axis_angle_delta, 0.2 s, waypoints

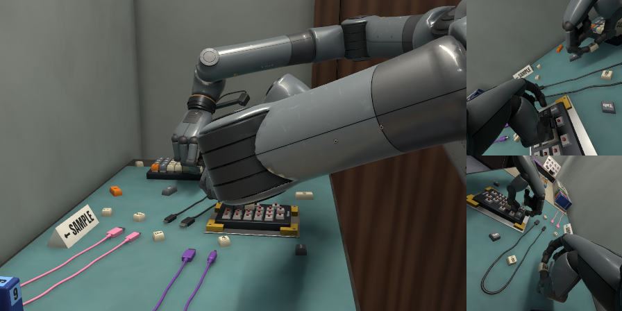R 598 -277 41, 1 1 -100, 14 99 1, 4, tips 17 31 107, 25 59 109, 6 44 66, -13 42 59. L 480 -130 34, 1 0 -100, -95 -31 -1, 9, tips 17 -28 107, 25 -64 109, 6 -44 73, -13 -40 65. Camera 243 672 348, 26 -93 -26, -96 -27 0

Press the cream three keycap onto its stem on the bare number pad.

right position: 0.0 0.0 0.0; gripper: 0.0; thumb: 0.0 0.3 -0.1; index: 0.0 -0.4 -0.2; middle: 0.0 0.0 0.0; ring: 0.0 0.0 0.0
left position: 0.0 0.0 0.3; gripper: 0.9; thumb: 0.0 0.1 0.0; index: 0.0 0.0 0.0; middle: 0.0 0.0 0.0; ring: 0.0 0.0 0.0
